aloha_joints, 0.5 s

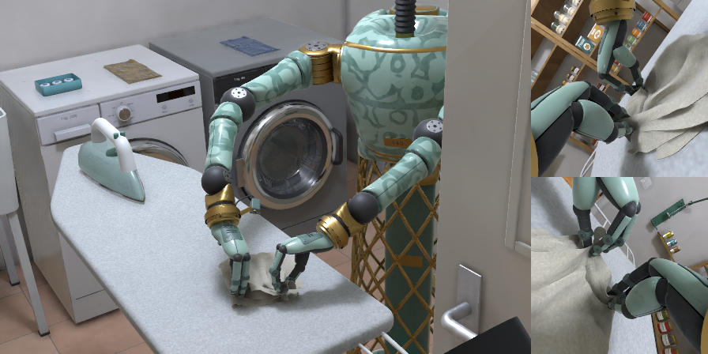R joints 83 36 71 50 -48 -23 -51, 580 -212 902, 25 1 -97, 77 60 20, 0, tips 12 35 103, 19 45 106, 3 39 103. L joints 67 -20 100 14 -66 -10 -59, 562 -136 908, 42 -28 -87, -56 67 -48, 0, tips 12 -32 105, 18 -43 105, 5 -43 105. Torso joints 729. Camera 1613 223 1642, -85 -30 -42, -31 95 -6
[1.164, -0.348, 1.752, 0.240, -1.144, -0.170, -1.023, 0.00, 0.012, -0.032, 0.105, 0.018, -0.043, 0.105, 0.005, -0.043, 0.105, 1.440, 0.629, 1.239, 0.881, -0.833, -0.398, -0.890, 0.00, 0.012, 0.035, 0.103, 0.019, 0.045, 0.106, 0.003, 0.039, 0.103, 0.729]

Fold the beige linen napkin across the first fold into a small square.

[1.215, -0.292, 1.478, 0.359, -1.144, -0.102, -0.735, 0.37, 0.013, -0.018, 0.104, 0.018, -0.061, 0.105, 0.003, -0.060, 0.105, 1.429, 0.587, 1.259, 0.817, -0.822, -0.422, -0.909, 0.38, 0.013, 0.018, 0.104, 0.018, 0.061, 0.105, 0.004, 0.061, 0.105, 0.729]
